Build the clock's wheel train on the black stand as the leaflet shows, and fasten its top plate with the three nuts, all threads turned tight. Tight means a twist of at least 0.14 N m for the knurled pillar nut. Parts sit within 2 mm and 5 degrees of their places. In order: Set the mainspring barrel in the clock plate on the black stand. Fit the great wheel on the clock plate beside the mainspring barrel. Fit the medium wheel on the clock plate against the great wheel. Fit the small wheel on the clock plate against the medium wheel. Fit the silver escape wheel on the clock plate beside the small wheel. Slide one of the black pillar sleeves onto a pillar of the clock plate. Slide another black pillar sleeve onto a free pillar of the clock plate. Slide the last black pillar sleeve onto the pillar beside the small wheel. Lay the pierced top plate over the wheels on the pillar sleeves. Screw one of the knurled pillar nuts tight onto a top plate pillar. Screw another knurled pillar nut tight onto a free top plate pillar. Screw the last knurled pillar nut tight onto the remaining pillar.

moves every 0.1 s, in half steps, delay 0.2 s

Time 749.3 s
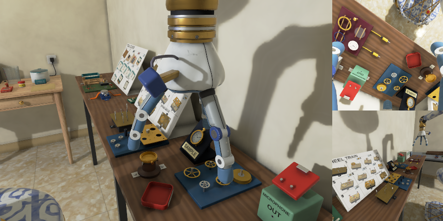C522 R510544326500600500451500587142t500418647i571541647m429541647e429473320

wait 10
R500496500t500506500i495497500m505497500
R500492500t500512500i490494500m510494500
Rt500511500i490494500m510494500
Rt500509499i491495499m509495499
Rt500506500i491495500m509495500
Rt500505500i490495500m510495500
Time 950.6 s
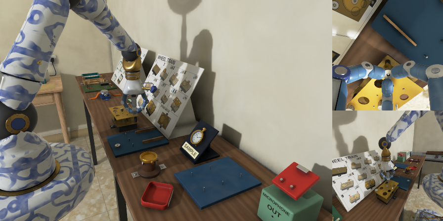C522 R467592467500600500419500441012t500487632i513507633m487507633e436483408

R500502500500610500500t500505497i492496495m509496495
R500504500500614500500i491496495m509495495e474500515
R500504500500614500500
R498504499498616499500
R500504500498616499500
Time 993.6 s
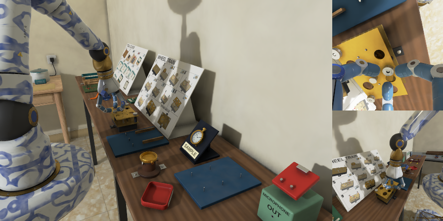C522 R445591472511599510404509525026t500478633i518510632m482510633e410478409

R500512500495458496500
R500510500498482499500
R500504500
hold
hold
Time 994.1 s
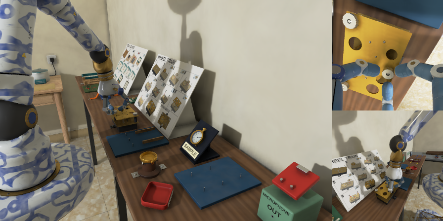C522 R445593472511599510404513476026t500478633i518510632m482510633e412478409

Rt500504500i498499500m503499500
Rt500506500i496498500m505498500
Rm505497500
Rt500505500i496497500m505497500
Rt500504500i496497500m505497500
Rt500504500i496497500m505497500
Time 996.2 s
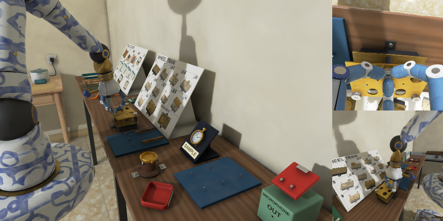C522 R445593472512599510529487595012t500486631i513508633m488508633e398481414

R499502502514616511500e461518519
R499502502514616511500
R499504502514616511500e458526523
R499504502514616511500
R500502503514616511500
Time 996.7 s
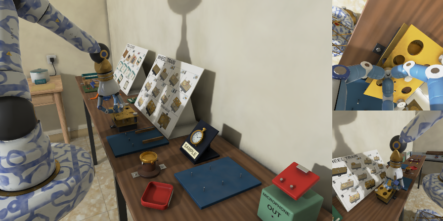C522 R445593472512599510595486527012t500486632i513507633m488507632e388487419

R502502501514616511500e457536524
R500504500514616511500
R499504502512616510500
R502504501512616510500
R502504501514616511500i492497493m506495496e463544526
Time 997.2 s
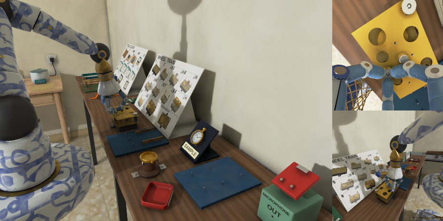C522 R445592472511599510568500427013t500485633i513507633m488507632e377496425

R502504501514616511500
R502502501512608510500
R502502501508568506500
R502502501503526503500
hold
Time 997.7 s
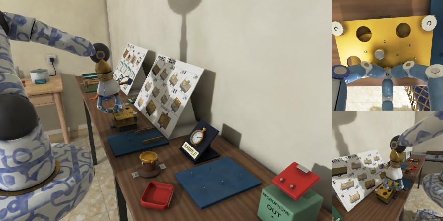C522 R445593472512599510473513405013t500485633i513507632m488507632e370505430

hold
Rt500504498i494498497m505497498
R500500500498496499500t500501499i498499499m502499499
R500494500498488499500t500499500i501500500m499500500
R500486500497472497500t500498500i501501500m499501500
R501488498492440494500t500497500i502501500m498501500e511478486
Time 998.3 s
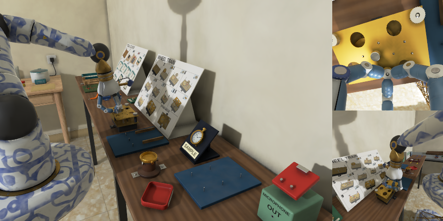C522 R445592472512599510470513405013t500485633i513507632m488506632e370505430

R500496500490408490500t500494500i505503500m495503500e520470482
R502498501489392488500
R500498500488388490500i503502501m496503501
R500500500486390489500e533464478
R500500500487390487500
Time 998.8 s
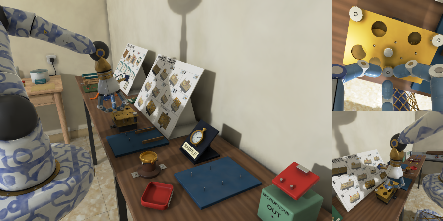C522 R445591472512599511543504410023t500479633i517509632m483509632e376495425

R498498499489390488500t500500499
R501498498488390490500e538468479
R500500500486390489500
R499500502487390487500
R500498500487390487500
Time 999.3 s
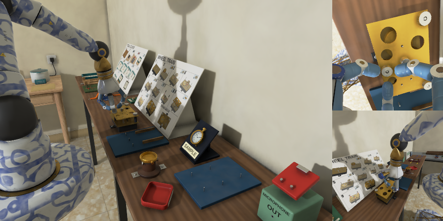C522 R445591472512599511599487503026t500479632i518510633m482510633e386487419

R501498498486390489500e535482482
R500500500486390489500
R500500500486392489500
R500498500486392489500
R500500500486390489500
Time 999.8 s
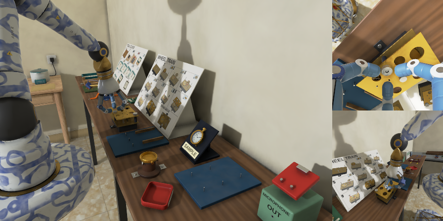C522 R445591472513599511545484588026t500479632i518510633m482510633e396481413

R500500500487390487500e525492489
R500500500487390487500
R498500499485392487500
R501498498485392487500
R500498500486390489500
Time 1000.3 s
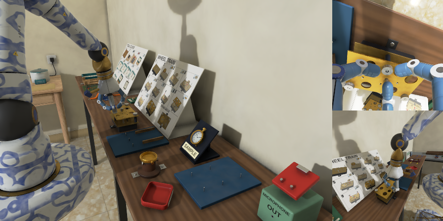C522 R445591472513598512454495589026t500479632i518510633m482510633e404479410

R500500500486390489500e516496493
R500500500486390486500
R500502500487396487500
R501508498489426491500
R500514500494458495500
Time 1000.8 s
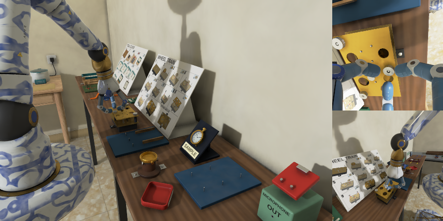C522 R445591472514598512401513505026t500479632i518510633m482510633e410478408

R499510502498482499500
hold
R500500500500500500500
hold
Rt500503500i497499500m503498500
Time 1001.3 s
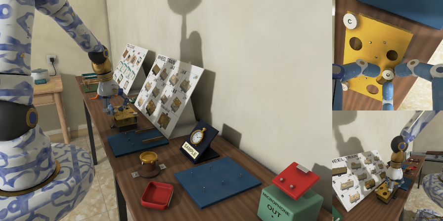C522 R445593472513598512404516477026t500479632i518510633m482510633e411478409

Rt500505500i495498500m504497500
Rm505497500
Rt500504501i495497500m505497500
Rt500503501i495497500m505497500
Rt500504500i500500499m505497499
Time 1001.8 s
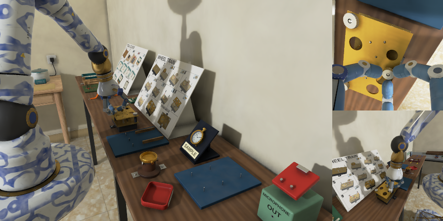C522 R445593472513598512404516477017t500484632i514509633m486508633e411478409

Rt500505499m500500499
Rt500501499i497498498m503499498
Rt500503497i493496496m506497496
Rt500504496i490494495m509495494
R501502498502508501500t500504497i492495496m507496496
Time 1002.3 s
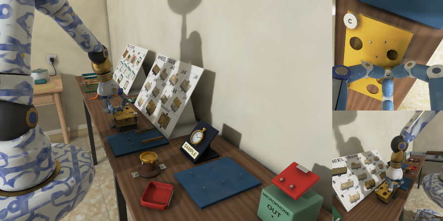C522 R445593472513598512404516477013t500486633i513508633m488507633e411478409

R500502500506548505500t500504497i493496496m506497496
R500502500512590510500i492496496m507497496
R500504500515612513500t500505496m508496495e474504512
R500504500515616513500t500506496i490496495
R500504500515616513500
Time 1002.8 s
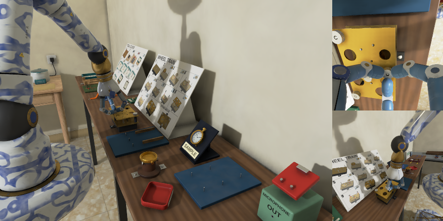C522 R445593472514598512410507543013t500485632i514507633m488506633e408478410

R498504499517616514500e473508511
R498504499517616514500
R499504502517616514500
R499504502514616514500t500505498i491496495m509495494e466512516
R499504502514616514500
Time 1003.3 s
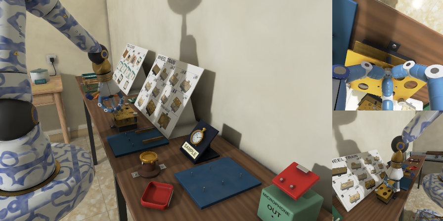C522 R445593472513598512496488599012t500486631i513507633m488507634e401480412

R499504502515616513500
R499504502517616514500e459518518
R499504502517616514500
R499504502515616513500
R499504502515616513500
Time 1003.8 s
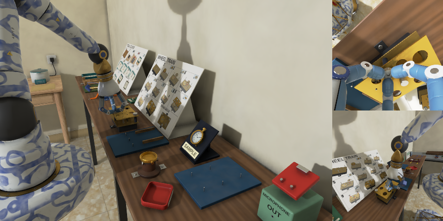C522 R445593472513598512587483547012t500486632i513507634m488507633e391484417

R499504502515616513500e454532524
R499504502515616513500
R499504502515616513500i490496493
R500504503517616514500e458540525
R500504503515616513500
